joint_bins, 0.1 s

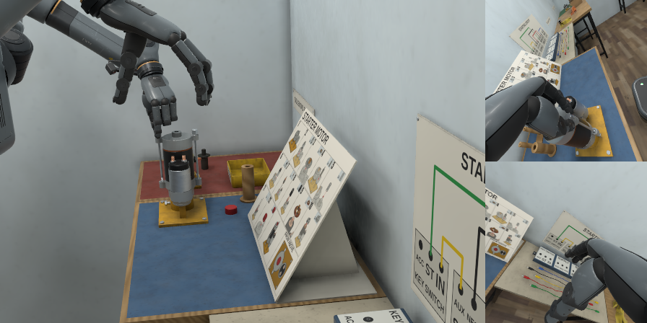R joints 57 79 -17 111 -101 96 -141, 501 -220 1286, 0 0 -100, 100 0 0, 96, tips 17 -13 122, 29 106 123, 6 107 125, -18 107 121. L joints 59 131 -97 116 -24 49 80, 356 418 1063, 2 0 -100, -53 85 -1, 0, tips 16 -34 123, 24 -57 124, 6 -44 72, -13 -40 64. Torso joints 736. Base. Camera 675 -1080 1461, -7 95 -31, 100 6 -5

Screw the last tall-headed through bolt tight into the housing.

128 128 128 128 128 128 128 255 128 128 128 128 128 128 128 128 128 128 128 128 128 113 136 114 118 155 104 0 128 127 127 128 129 127 128 128 127 128 128 126 128 128 128 128
